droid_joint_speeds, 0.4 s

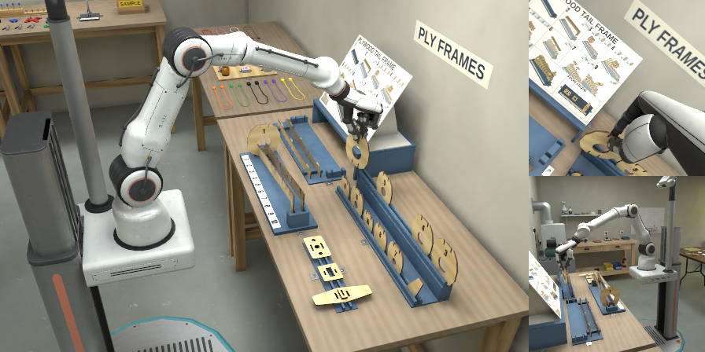R joints -12 22 92 -19 28 8, 766 155 227, 10 0 -99, 99 11 10, 0, tips 22 55 176, 24 75 178, 9 62 90, -14 59 80, -31 59 73. Torso joints 549. Base. Camera 101 -1164 1051, 21 80 -56, 97 -26 0

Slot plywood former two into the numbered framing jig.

[-0.06, -0.23, 0.26, 1.08, 0.01, -1.47, 1.00, 0.000, 0.000, 0.000, 0.000, 0.000, 0.000, 0.000, 0.003, 0.000, 0.000, 0.000, 0.000, 0.000, 0.000, 0.000, 0.000, 0.000, 0.000, 0.000]
